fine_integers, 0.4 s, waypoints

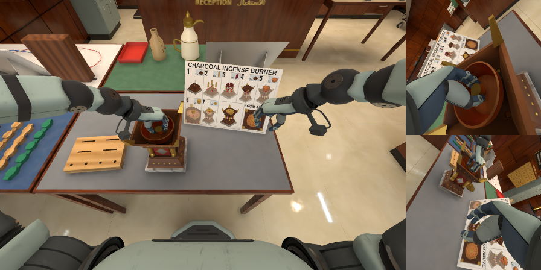R 428 -191 269, -1 -1 -100, 50 86 -1, 26, tips 13 20 104, 20 58 105, 6 58 105, -8 34 55. L 467 161 195, 1 1 -100, -51 86 0, 20, tips 11 -22 104, 21 -55 106, 5 -54 105, -9 -34 50. Base. Head 0 55. Camera 126 2 658, 57 0 -82, 0 -100 0
42781,-19089,26931,-8191,-30301,157,2586,1251,1978,10419,2028,5813,10523,551,5834,10516,-834,3359,5535,46704,16062,19506,-8269,30230,52,2022,1133,-2152,10447,2084,-5467,10593,489,-5402,10489,-854,-3374,4981,0,0,0,20,9658

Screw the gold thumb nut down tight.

42793,-19158,26919,-8191,-30302,147,2602,1241,1985,10419,2025,5789,10524,546,5817,10516,-833,3368,5500,46533,15810,19416,6776,30591,63,536,1433,-4252,9747,1891,-4310,10206,484,-4520,10199,-854,-3473,4840,-6,-9,0,-2,9654
